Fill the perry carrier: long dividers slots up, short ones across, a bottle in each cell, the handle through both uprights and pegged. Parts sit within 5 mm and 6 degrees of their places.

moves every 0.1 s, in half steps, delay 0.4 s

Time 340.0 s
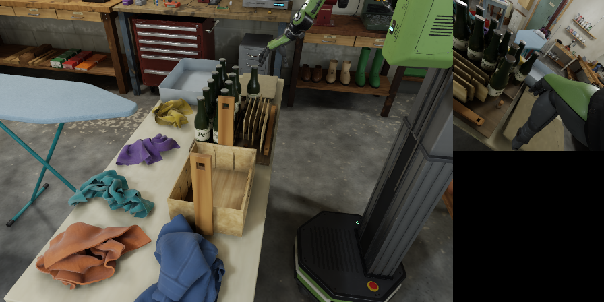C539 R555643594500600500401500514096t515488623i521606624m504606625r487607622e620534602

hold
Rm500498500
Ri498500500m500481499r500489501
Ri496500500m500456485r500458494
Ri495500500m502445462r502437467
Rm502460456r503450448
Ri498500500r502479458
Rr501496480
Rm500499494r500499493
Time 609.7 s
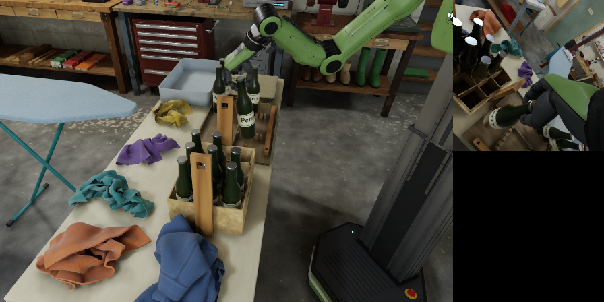C539 R512613479518596523402519498021t515528624i525564625m507563625r490543555e584597497

R498496421496464510500
R497498425496468510500
R498500431498472511500
R498502442498476511500
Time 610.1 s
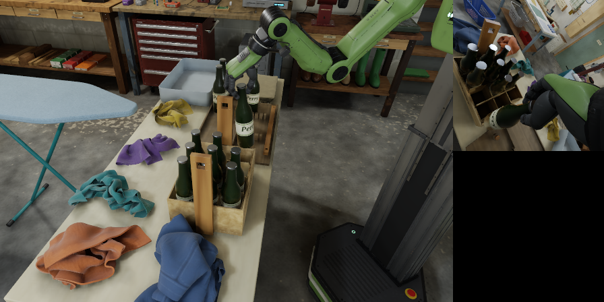C539 R511612462506597523405513472021t515528624i525564625m507563625r490543555e586599487

R500502452499480510500
R501500460499484507500t504530488m499486494
R501498469500488506500
R500498479500492503500
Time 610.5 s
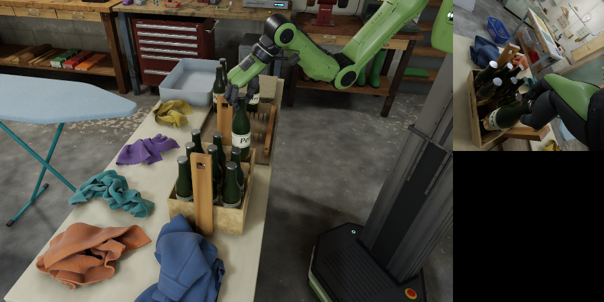C539 R510612447493597521413505451021t515528624i525564625m507563625r490543555e589601478

R502498486500494503500
R502496491
hold
hold
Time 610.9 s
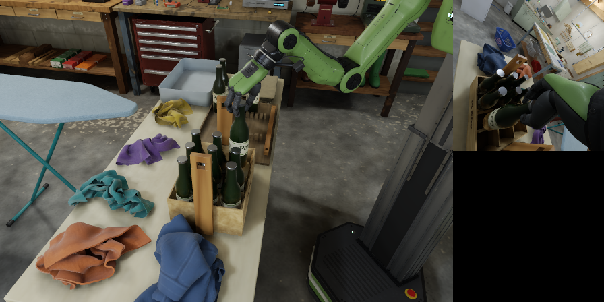C539 R510613440487597520419501441021t515528624i525564625m507563625r490543555e591602473

hold
hold
R504496498
R505498497500498500500
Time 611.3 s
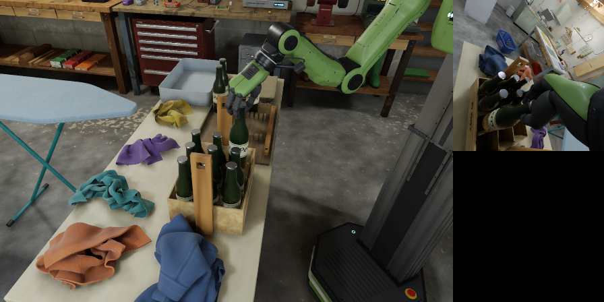C539 R510614438485597519420500440021t515528624i525564625m507563625r490543555e592602472

R505502497
R503504500
R501506501
R501510501
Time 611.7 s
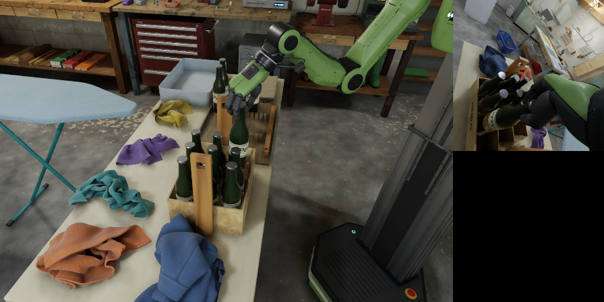C539 R510614438485597519420500440021t515528624i525564625m507563625r490543555e592602472

R503514500
R503516500
R501522499
R500528500
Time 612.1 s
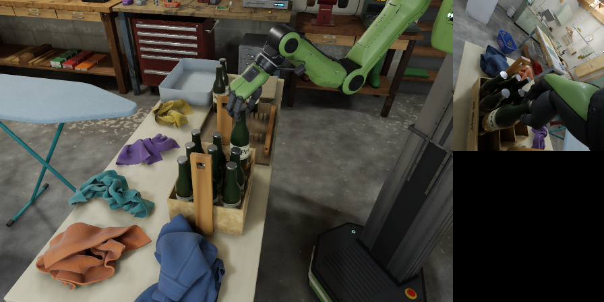C539 R510615438485597519421500439021t515528624i525564625m507563625r490543555e593602472

R500542500
R501552501
R501560501
R500558500
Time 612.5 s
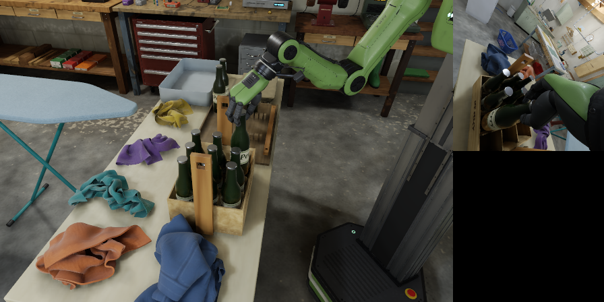C539 R510620438485597519421500439021t515528624i525564625m507563625r490543555e594603473

R501548499
R501536499
R503526500
R503518500
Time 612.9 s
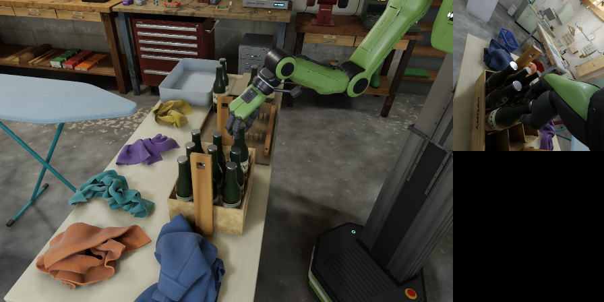C539 R510632438486597519421500439021t515528624i525564625m507563625r490543555e598606474

R503508500
R500502500
R500500500
hold
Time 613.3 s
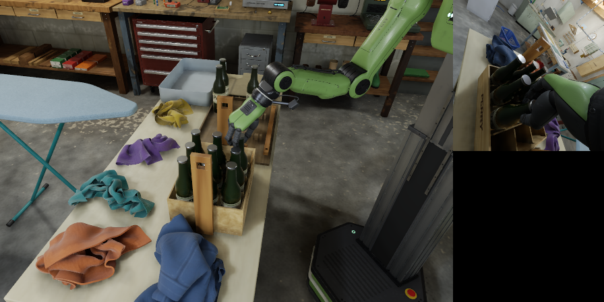C539 R510641438486597519421500439021t515528624i525564625m507563625r490543555e600607475

hold
R503502500t502516495i498492497m499493497
Rt499500500i500499500m500499500
Rt500499500i500501500m500501500
Rt500498500i500503500m500503500
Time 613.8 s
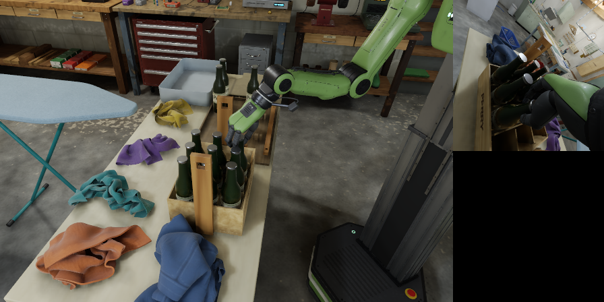C539 R510642438485597519421500439021t515528624i525564625m507564625r490543555e600607475

Rt501497500i500504500m500504500
Rt500494500i500507500m500507500r500499503
R500500500t500496500i499505500m500507499r500498506
Rm500504499r500497507
Rm500501500r500498506
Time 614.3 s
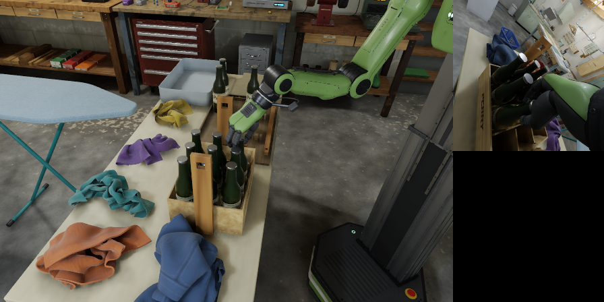C539 R510642438485597519421500439026t515525624i525566625m506566626r490543555e600607475

Rt500501500m500499500r500500504
R500494500t500498500i500503500m500502500r500500503
R500484500
R500470500
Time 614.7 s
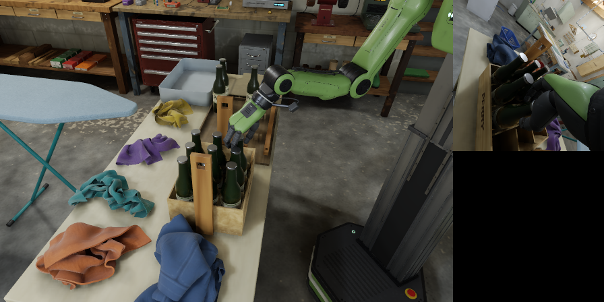C539 R510642438485597519421500439037t515521624i524572625m506573625r490540562e600607475

R499460501
R497454506500502500500t500499500
R497450516500506500500
R493444532501512499500
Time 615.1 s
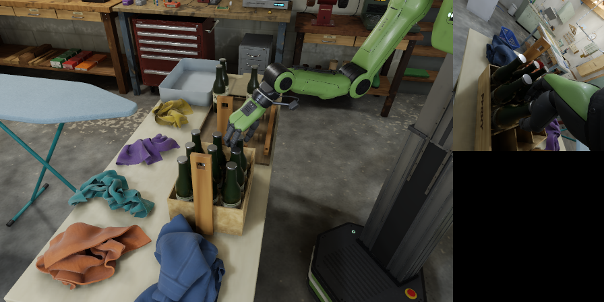C539 R510640438485597519421500439040t515520624i524575625m506575625r490540566e600607475

R489438549501518499500
R485434562500524500500
R483430570499528501500
R482432577500530500500
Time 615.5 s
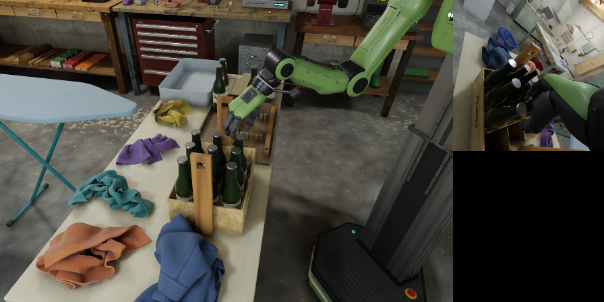C539 R510630440486597520419500441041t515519624i524575625m506575625r490540566e598606475

R483440582500534500500
R484456587501536499500
R482474592501536496500
R480488595504536493500
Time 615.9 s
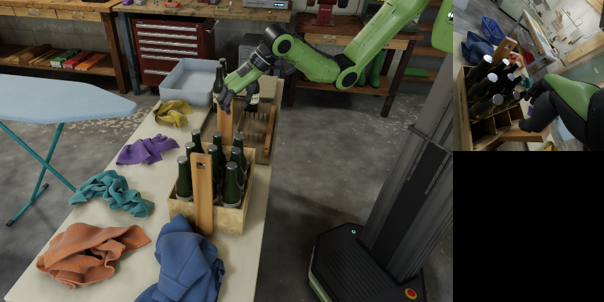C539 R506616453489597521410499457041t515519624i524575625m506575625r490540566e592603482

R479500599504536493500
R481508602505536494500
R484512601505536494500
R486512603505536494500
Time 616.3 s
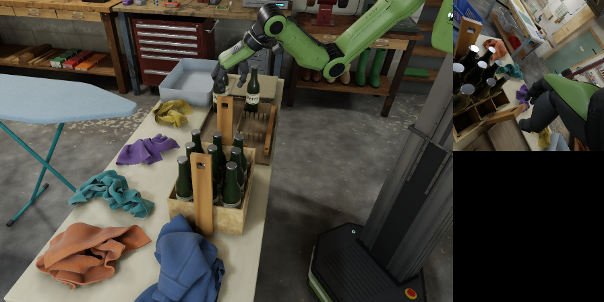C539 R503608471497597524402502481041t515519624i524575625m506575625r490540566e585598492

R486512603505536494500
R489512603504536496500
R491512602504536496500
R493510604503536497500
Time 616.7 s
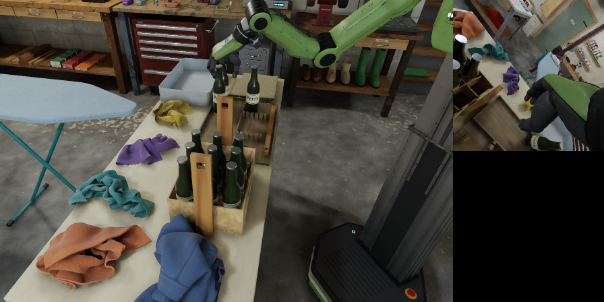C539 R499610492509596526401507508041t515519624i524575625m506575625r490540566e581593503

R497510605504536498500
R503512605504536498500
R504510606504536498500
R507508606503536500500
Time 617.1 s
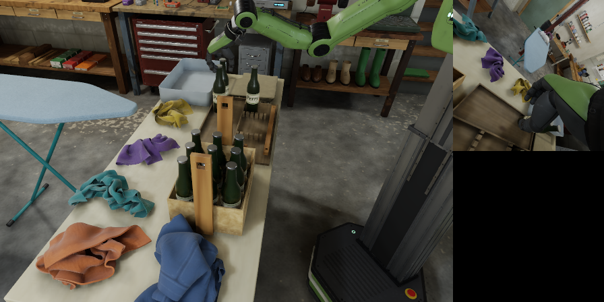C539 R496613513519595525406510534041t515519624i524575625m506575625r490540566e578587511

R510508606501536501500
R514508598503532503500
R515504586503528503500
R514504566502522504500
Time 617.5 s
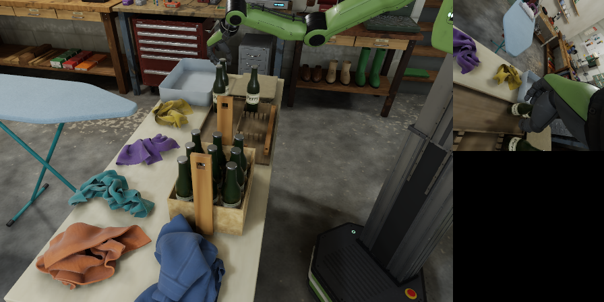C539 R496615536526594520419511557041t515519624i524575625m506575625r490540566e576581519

R510502546500516503500
R506500527501510501500
R503498511
hold
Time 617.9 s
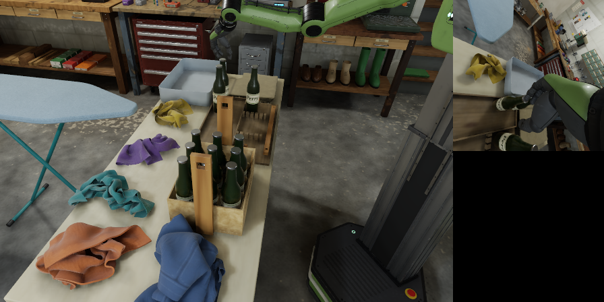C539 R498616555529594515434509574041t515519624i524575625m506575625r490540566e575575525

hold
hold
R500500500500500500500 B504500500
B515500499
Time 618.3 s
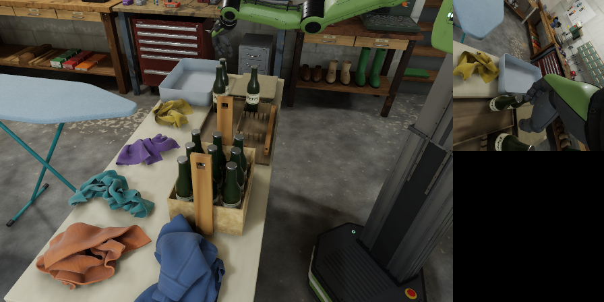C539 R499617560529595513438508578041t515519624i524575625m506575625r490540566e574573527

B531500499
B545500499
B554500499
B557500499
B554500499
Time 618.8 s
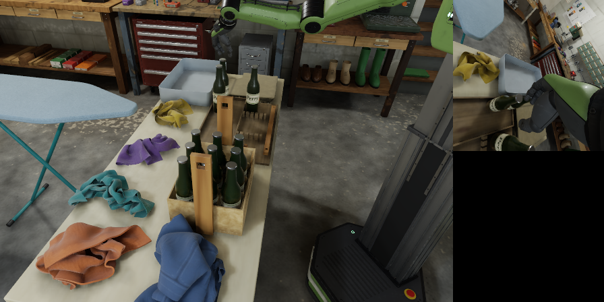C539 R498616560529595513438508578041t515519624i524575625m506575625r490540566e572573526

B545500499
B532500499
B516500500
hold
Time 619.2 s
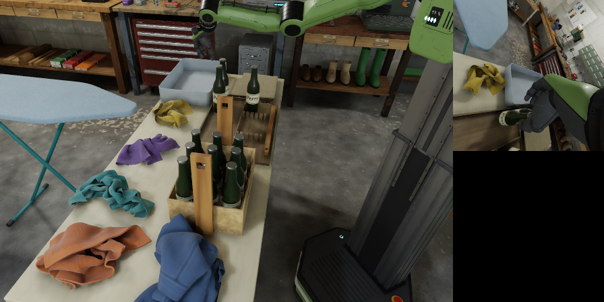C539 R477617551529595513439508578041t515519624i524575625m506575625r490540566e553573518

hold
hold
hold
hold
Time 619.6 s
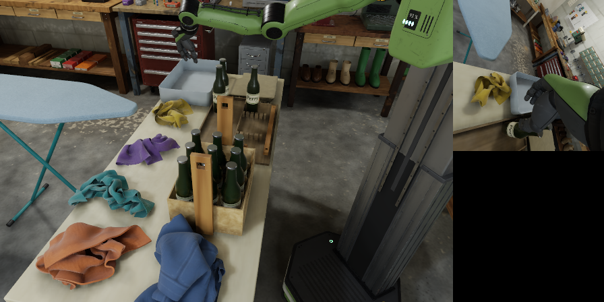C539 R464617546530595513439508579041t515519624i524575625m506575625r490540566e540573512

hold
hold
hold
R510502509500506500500
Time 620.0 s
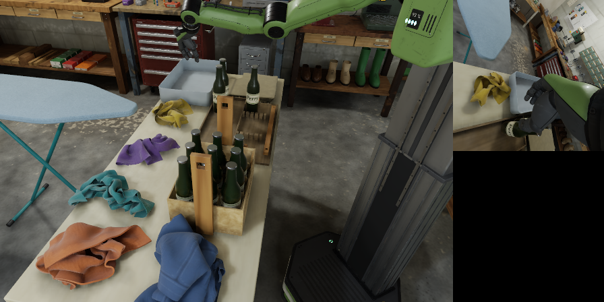C539 R466616546529595513439508579041t515519624i524575625m506575625r490540566e541573512

R515508519500512500500
R524514530501520499500
R532516537501524499500
R539518543501528499500
